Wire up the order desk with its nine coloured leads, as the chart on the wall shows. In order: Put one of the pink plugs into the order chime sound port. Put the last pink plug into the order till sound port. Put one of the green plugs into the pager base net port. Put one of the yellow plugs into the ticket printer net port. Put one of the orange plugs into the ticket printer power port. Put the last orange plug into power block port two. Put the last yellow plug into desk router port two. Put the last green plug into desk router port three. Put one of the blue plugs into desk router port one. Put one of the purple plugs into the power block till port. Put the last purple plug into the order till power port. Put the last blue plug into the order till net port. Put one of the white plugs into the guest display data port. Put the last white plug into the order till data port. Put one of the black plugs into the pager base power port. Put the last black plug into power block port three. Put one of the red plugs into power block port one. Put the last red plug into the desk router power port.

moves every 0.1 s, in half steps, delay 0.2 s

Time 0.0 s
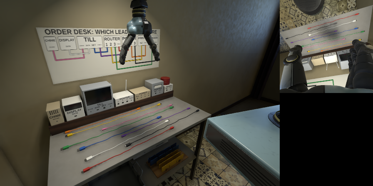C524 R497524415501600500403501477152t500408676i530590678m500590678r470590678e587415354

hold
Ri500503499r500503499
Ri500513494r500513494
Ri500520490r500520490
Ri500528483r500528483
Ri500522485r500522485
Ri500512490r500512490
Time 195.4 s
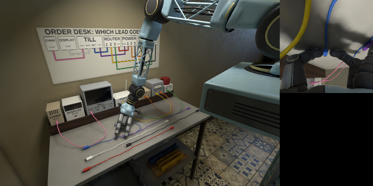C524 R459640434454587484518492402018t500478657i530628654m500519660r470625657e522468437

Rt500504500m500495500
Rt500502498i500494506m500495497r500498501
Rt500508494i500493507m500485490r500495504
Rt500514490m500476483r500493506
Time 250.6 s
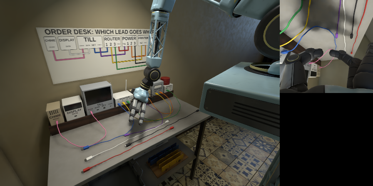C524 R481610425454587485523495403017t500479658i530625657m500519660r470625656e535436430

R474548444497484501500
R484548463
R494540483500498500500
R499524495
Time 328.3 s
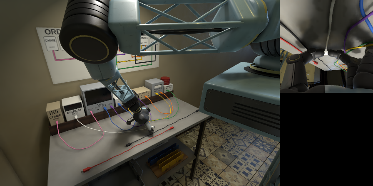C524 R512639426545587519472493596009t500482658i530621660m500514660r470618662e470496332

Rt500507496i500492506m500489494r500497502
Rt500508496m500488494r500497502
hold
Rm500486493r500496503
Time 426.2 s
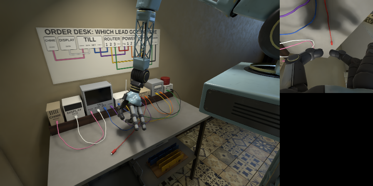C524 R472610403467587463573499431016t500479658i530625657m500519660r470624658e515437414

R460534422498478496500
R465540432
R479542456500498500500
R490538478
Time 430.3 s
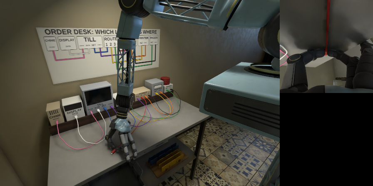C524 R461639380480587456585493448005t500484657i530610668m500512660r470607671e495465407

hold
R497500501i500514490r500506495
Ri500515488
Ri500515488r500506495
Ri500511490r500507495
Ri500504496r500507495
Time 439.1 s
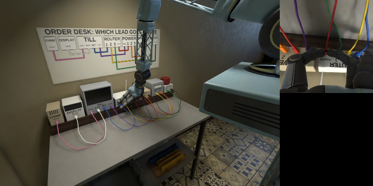C524 R482617481472588538418499443005t500484657i530625656m500512660r470611668e515446421

R496498502
R498498499
hold
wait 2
Rt500509495i500501499m500486492r500502499
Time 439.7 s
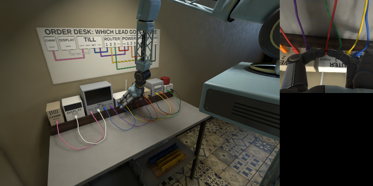C524 R482617480473588538417499444005t500484657i530625656m500512660r470611668e515446421

R499498502t500499500i500501500m500499500r500501500
Rm500501500
Rt500499500r500499501
Rt500499500m500501500
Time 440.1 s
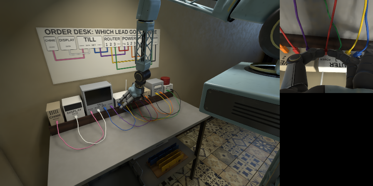C524 R482617480473588538417499444006t500483658i530625656m500513660r470612668e515446420

hold
Rt500496500m500504500r500498501
Rt500495499m500504499
Rt500497500
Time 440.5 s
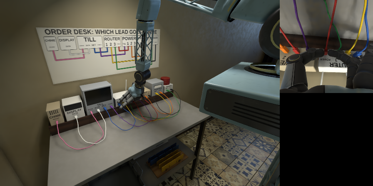C524 R482617480473588538417499444009t500482658i530626656m500514660r470611668e514446420

Rt500499500m500501500
R499500502t500501500r500499501
hold
R500498500m500499500r500498501
Rr500497502
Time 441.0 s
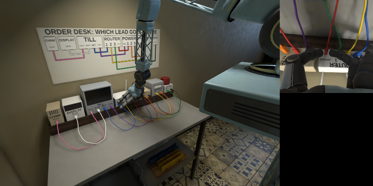C524 R482617480473588538417499444016t500479657i530626656m500518660r470612668e514446420

R501498498
R505500491r500498501
R509500484r500497502
R510500483m500501500r500501499
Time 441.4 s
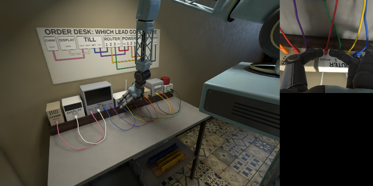C524 R482617480473588539417498445014t500479657i530626656m500517660r470610668e514446420

R508498486i500499501r500509493
Rr500513490
Rr500512491
Rr500508493
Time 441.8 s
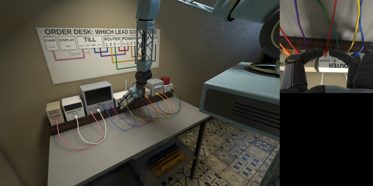C524 R484617476473588539416498446015t500479657i530626656m500518660r470613666e513445419

Rr500504496
R500502500t500503500m500497500r500502498
R501506498t500505500m500495500
R501508498
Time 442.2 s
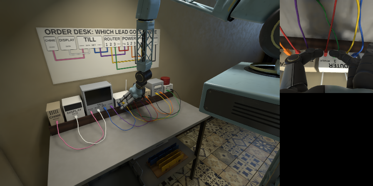C524 R484617476473588539416498446015t500479657i530625657m500518660r470620661e513445419

R499508497t500501500m500498499r500503497
Rt500505498i500497503m500492496r500499500
R500502500t500501500i500499500m500499500r500503497
Rt500502499i500499501m500496499r500503497
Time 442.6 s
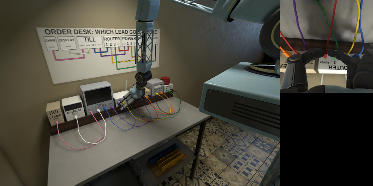C524 R484618476473588539416498446007t500483657i530625657m500513659r470621660e513446419

Rt500500501i500502498m500503502r500503497
Rm500503502r500503497
Rm500504502r500503497
Ri500502498m500503502r500507494
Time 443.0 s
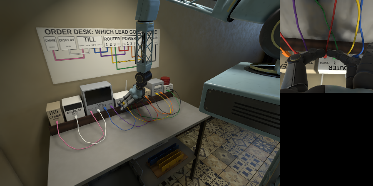C524 R484619476473588539416498446003t500485657i530624657m500511659r470618663e513446419

hold
R499500502r500507494
R497500505r500505496
R495500509
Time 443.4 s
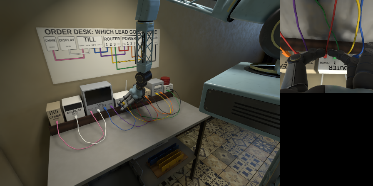C524 R484618476473588539416498446006t500485657i530622659m500514661r470622660e513446419

R494500510m500500499r500501499e507502508
R492498509r500501499
R490498513m500499500
R488498514t500499501m500499500r500502498
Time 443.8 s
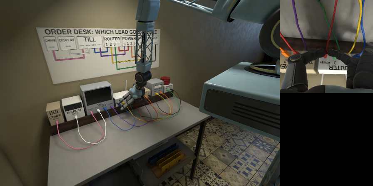C524 R484619477473588538416498446006t500485657i530622659m500514660r470623658e513447420

R487498515
R488498516t500498503
Rm500499500
R491500508i500504497
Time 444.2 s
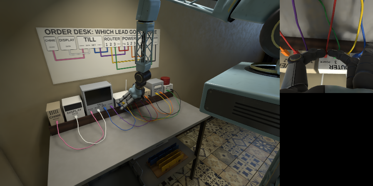C524 R483618478473588539416498446004t500486656i530622659m500514660r470623659e514447420

Rt500497504
Ri500501498
Rt500496505
R493500508t500491505m500504500
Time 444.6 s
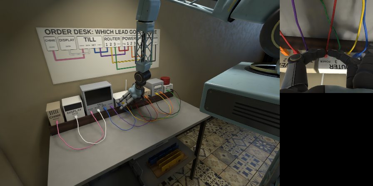C524 R483618479473588539416498446004t500486656i530625657m500513660r470623659e514447420

R494500506t500486505m500508500
R495502504t500480505i500500501m500511500
R499502502t500476504m500512500
R502496497t500478501i500500501m500514500
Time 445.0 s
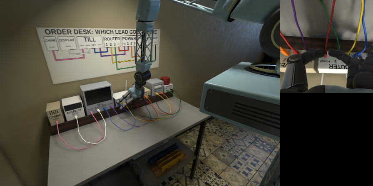C524 R483618478473588539416498446013t500482657i530624656m500518660r470623659e514447420

R507486483t500491498m500516500
R519470463t500500498m500513500
R536458440502500501500t500504498m500503500
R548456424505500503500i500501499m500498500
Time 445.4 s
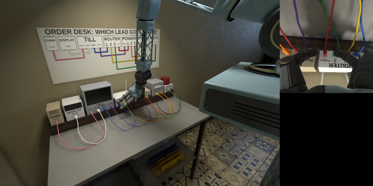C524 R484616477473588539416498446049t500461659i530624658m500533660r470623659e514445419

R554464413512500507500
R554474409517500510500e471486454
R554478409523500513500i500502498e465504461
R556480410524500514500
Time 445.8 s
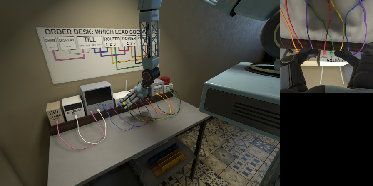C524 R494608460469585544416498445046t500464658i530623658m500534660r470623659e513436411

R557480408525500512500
R552480412522500510500
R547482421516498509500
R538486437509498505500
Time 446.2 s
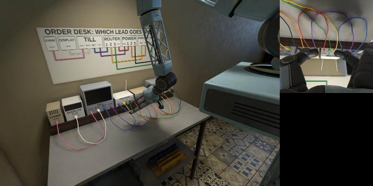C524 R505603441462574556417499445045t500465658i530623659m500533660r470623659e505438403

R530492455
R515496474
hold
hold
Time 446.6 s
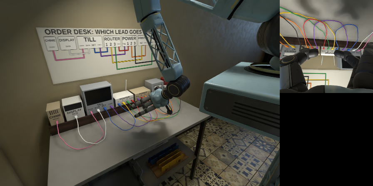C524 R512600429460570559417499444045t500465658i530623659m500533660r470623659e499444399

hold
hold
hold
hold
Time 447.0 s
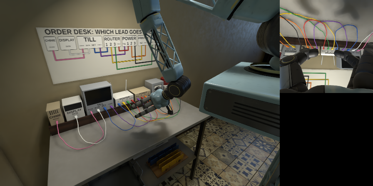C524 R512600428460569560417500444045t500465658i530623659m500533660r470623659e498445399

hold
hold
hold
hold
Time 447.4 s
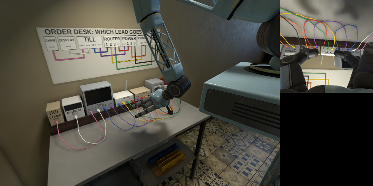C524 R512600429460569560417500444045t500465658i530623659m500533660r470623659e498445399

hold
hold
hold
hold
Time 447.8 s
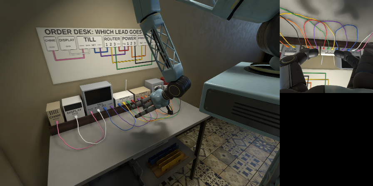C524 R512600429460569560417500444045t500465658i530623659m500533660r470623659e498445399

done
